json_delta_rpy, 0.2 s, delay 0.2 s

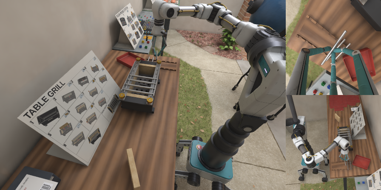R 573 -329 955, -1 0 -100, 96 28 -1, 7, tips 0 -14 199, 3 4 199, -8 5 198. Base. Camera 362 583 1462, 22 -68 -70, -94 -34 3

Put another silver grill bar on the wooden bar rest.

{"arm": {"position": {"x": 0.5, "y": -1.2, "z": -8.3}, "rotation": {"roll": -0.1, "pitch": -0.1, "yaw": -0.3}, "grip": 0.00, "index": {"index_x": -0.1, "index_y": -1.0, "index_z": 0.0}}}
